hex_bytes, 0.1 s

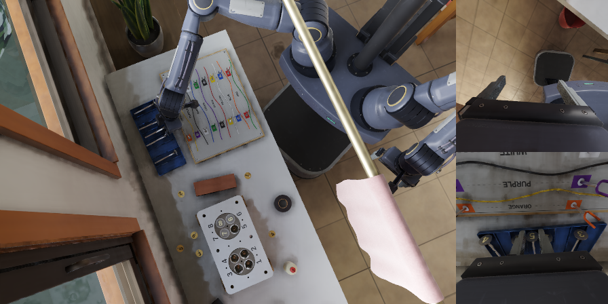R -223 1340 353, -22 97 -11, 44 0 -90, 26. L 495 1151 160, 0 100 0, -72 0 69, 110. Base. Camera 1365, 0 98 19, 100 0 0

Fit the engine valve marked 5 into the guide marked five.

7F08027C2800800800FED800800800800800800000800800800
